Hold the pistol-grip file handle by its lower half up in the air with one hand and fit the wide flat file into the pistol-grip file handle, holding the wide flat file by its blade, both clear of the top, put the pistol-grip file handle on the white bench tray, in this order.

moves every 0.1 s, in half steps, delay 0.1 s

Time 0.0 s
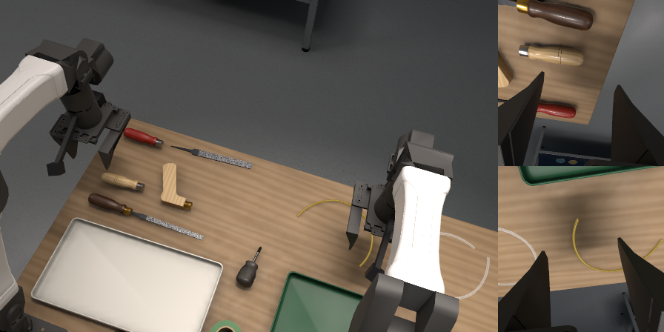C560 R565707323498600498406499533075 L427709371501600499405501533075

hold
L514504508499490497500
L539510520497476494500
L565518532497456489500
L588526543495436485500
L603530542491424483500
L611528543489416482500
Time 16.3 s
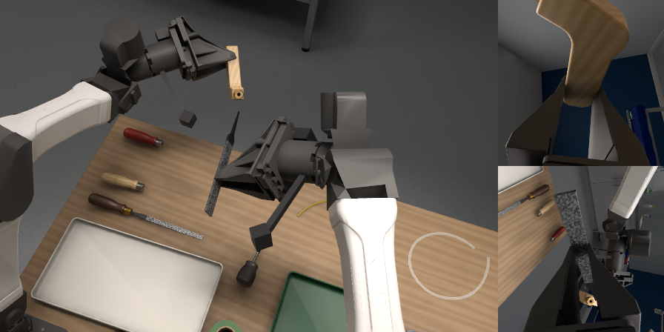C560 R496648329420548535461413531015 L503664403593494536491592538030

R502378476474506550500 L544450382541542456500
R508426507478502538500 L531464398536536465500
R509462517 L514476427
L504488456516516484500
L499500477
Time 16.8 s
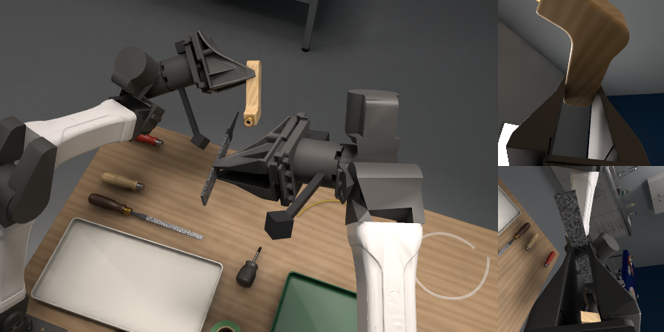C560 R497631324412532534486413547015 L512654385594466511522580556030

R502486508500498509500
hold
hold
hold
hold
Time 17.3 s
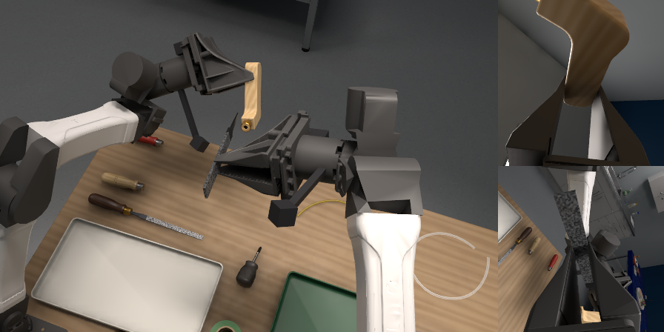C560 R497631326411531533489415551015 L511651382592462507527576559030

R502494508497500505500 L499508506495500502500
R500502516493500505500 L493498512493498501500
R502506522487502506500 L490498517490498501500
R501510526484502507500 L489498519487498502500
R503510527483502506500 L487500523487496502500
R503508527483502506500 L486500524487496502500
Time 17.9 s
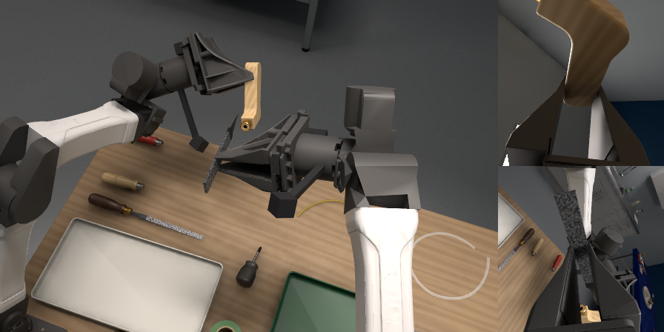C560 R497633328411532532491418556015 L511651383592463508527578557030

R502508524483502506500 L484500523487496502500
R502506522483504509500 L485498522487496502500
R503502515 L489498519
R501498510490502506500
hold
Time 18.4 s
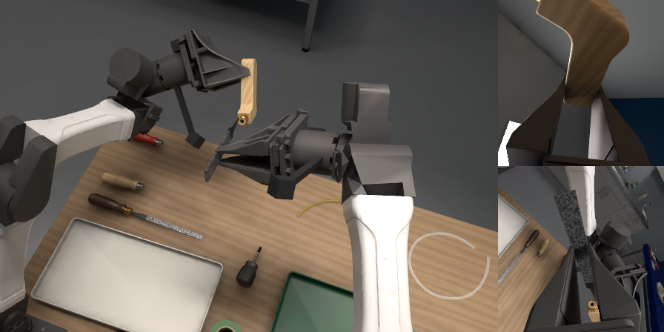C560 R497635332411533531493423563015 L509652386593464510525580554030

hold
hold
R502494501497500505500 L496494502494502499500
R501490498495502504500 L498494496493504501500
R501488498494502506500 L498496495490506501500
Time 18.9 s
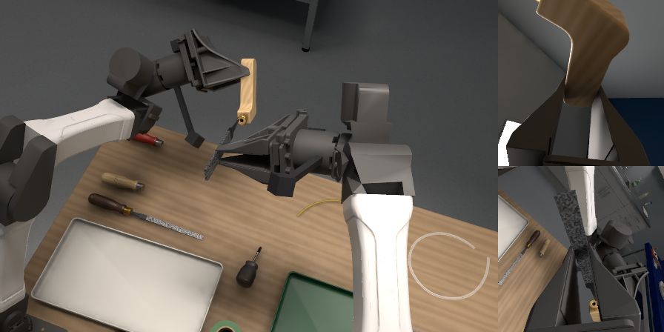C560 R497635332411533531494424564015 L509653386593465511525581553030

R501488498492502507500 L498496495490508501500
hold
L498496496
L497496498495504502500
hold
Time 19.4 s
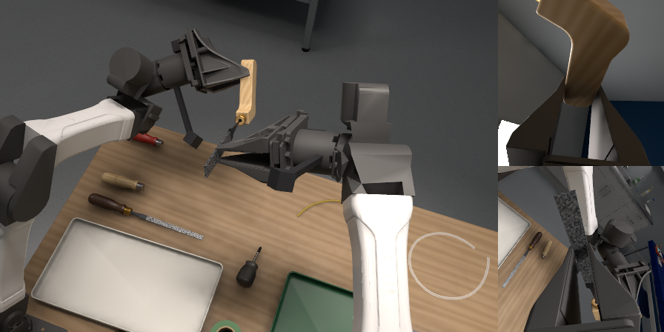C560 R497635332411533531496426567015 L509653385593465510525583550030

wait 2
L499492497498502499500
R500492496502498504500 L498492495
L498490495501504498500
L499490493
L498486487502506497500
L498480483503508495500
L498476478502508492500
L498472476503508490500
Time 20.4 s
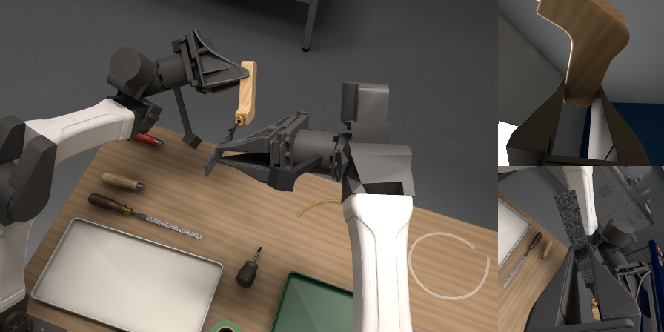C560 R497634332411533531496426567015 L509653384594466508526584548030

hold
L499478481504506493500
R502492497
hold
hold
L499484486
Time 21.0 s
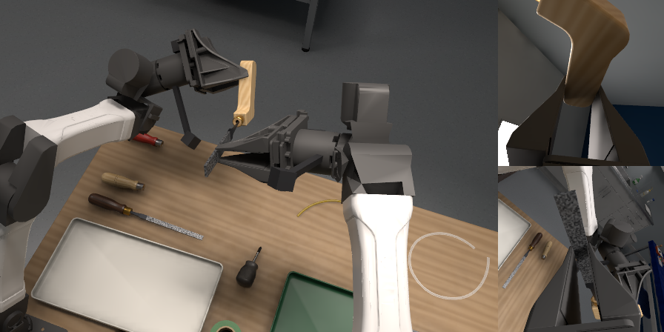C560 R497634332410532530496426567015 L509651383593464506529583548030

R500494496 L499484486502506497500
R502496501499502502500 L503490486498506499500
R503500506496506500500 L511498485492508502500
R506504510492510498500 L516502484490508506500
R506508513491512495500 L520506481487510506500
R507510516490514494500 L523510481486510508500
R508510514490514494500 L520510481487510506500
R507508511 L516506484490508506500
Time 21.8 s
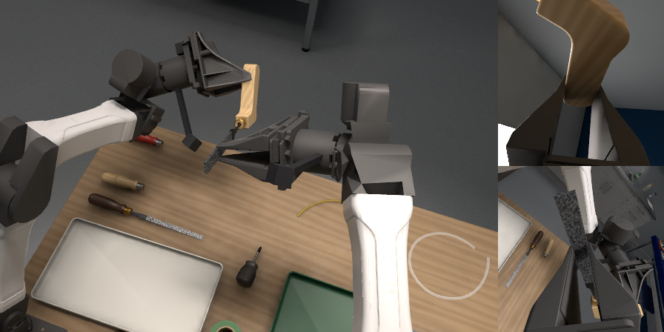C560 R497635334412534532498428570015 L511652382594466505528585544030

hold
hold
hold
hold
hold
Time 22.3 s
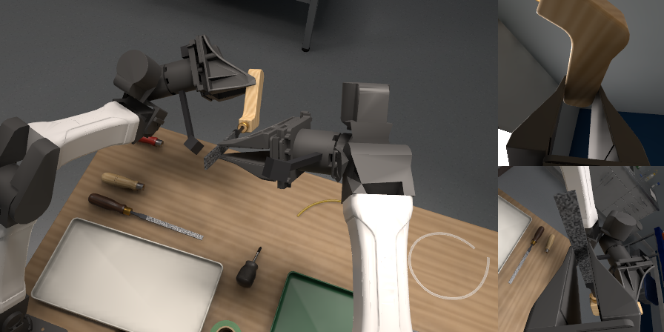C560 R497636335414537534499431572015 L512654380595468505527587541030

R530552540491520483500 L501452450501516494500
R558602581483536470500 L497408404508530486500
R589654615474552453500 L489366358514544480500
R620700644466564439500 L475328318522558473500
R652744665460576424500 L461296278528568470500
R683782680454586412500 L448272243535578467500
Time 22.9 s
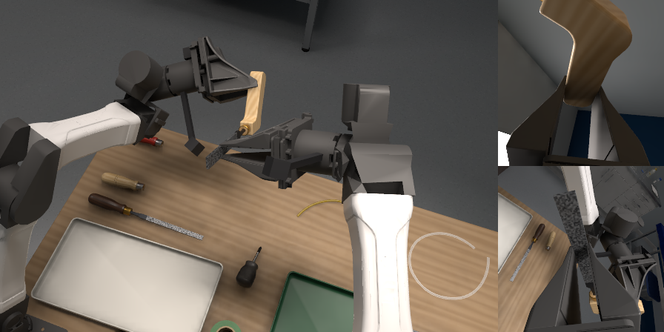C560 R498638337415539536500432573015 L513653378595468502528587539030

R700798683451592403500 L439262226538584466500
R709804679452594399500 L434256216540586465500
R710804677 L431256217542586466500
R700790671456588404500 L436266229539582467500
R650724641469570425500 L456306286532564472500
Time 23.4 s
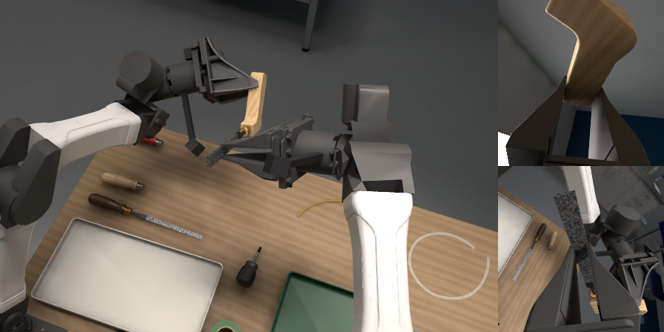C560 R499641339416541536500435576015 L513652377595468501529588538030

R500498500500500500500 L500500500500500500500
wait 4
R535566559491522479500 L488440447502518488500
R570618600486538460500 L480396406505534482500
R607672636481556441500 L468354358511550476500
R646724668472570424500 L454316313516564472500
R685770688466584407500 L440286270522578469500
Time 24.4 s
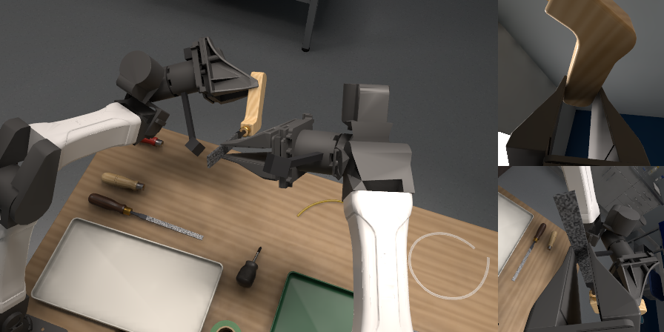C560 R499639337415539535500433574015 L513654379595469503528588538030

R720812703459596394500 L425262232528590467500
R739830703457602386500 L416254211532596468500
R751842702454606382500 L410250196539600467500
R752842696453606381500 L409252195
R752840696
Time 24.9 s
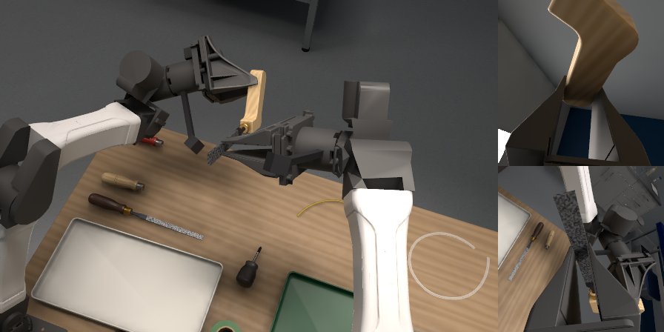C560 R499641340417541537500433574015 L513651378594467503530590532031

R500498500500500500500 L500502500502500501500
hold
L499500502
hold
hold
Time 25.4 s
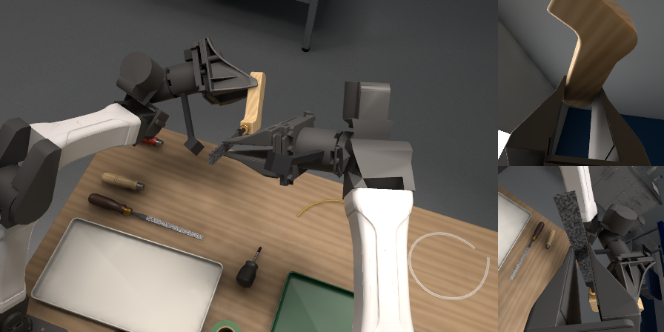C560 R499639338415540536500433574015 L513654379595470505527591533031

R490488494502494504500 L497504514498496499500
R480466475507488511500 L497528533494490503500
R479460472506486513500 L498534536494488503500
R483466477507488511500 L501528531494490503500
R496492500502496504500 L500502509497498498500
R507518520500506496500 L500478488498506495500
R508524526499506493500 L500472484499508493500
R510524527 L500472484
hold
R508524523498506495500
hold
hold
R506524522498506495519
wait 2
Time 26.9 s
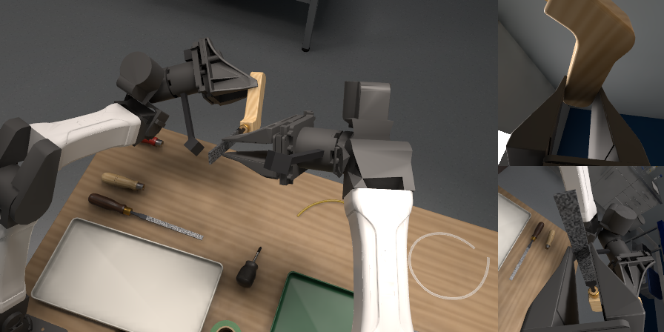C560 R499638338415539536500432574030 L513655380595470505527590533030

hold
R505514515498502496516 L498472492
R518502505497500501500 L495454484503502490500
R534486496500498504500 L493434475508502486500
R555474488 L492430474
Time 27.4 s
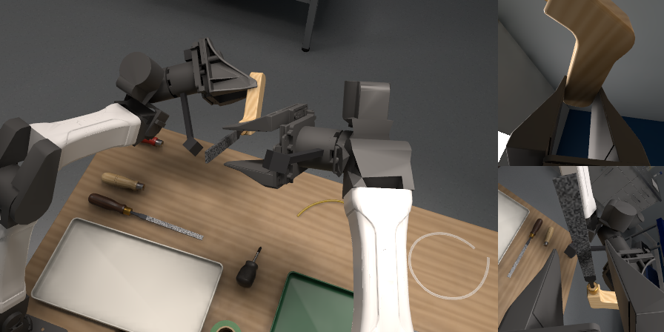C560 R499639339416540537500432574050 L513654379595469504528590533030

R569468479 L488430477505500487500
R560482475502498501500 L467434488496490495500
R543506474501500498500 L440438500485478505500
R530528480498502496500 L411444502472466516500
R527538492496504495500 L393454506465458526500
